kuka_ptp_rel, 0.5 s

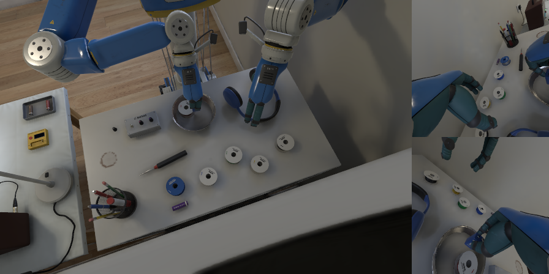R joints 62 49 -61 128 -138 101 -88, 498 -84 109, 0 0 -100, 98 -18 0, 5, tips 15 33 124, 16 60 125, 7 45 63. L joints 63 44 -42 104 60 -80 30, 599 47 190, 0 0 -100, -84 54 0, 69, tips 15 -5 125, 21 -89 125, 4 -89 125. Torso joints 702. Base. Camera 827 -147 708, -34 9 -94, 31 95 -2

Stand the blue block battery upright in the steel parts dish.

R: PTP_REL {A1 1.20, A2 -4.02, A3 -4.07, A4 -3.49, A5 -2.28, A6 -0.84, A7 2.36}
R: GRIP(0.0)
L: PTP_REL {A1 0.00, A2 0.07, A3 0.07, A4 0.03, A5 0.08, A6 -0.03, A7 -0.03}
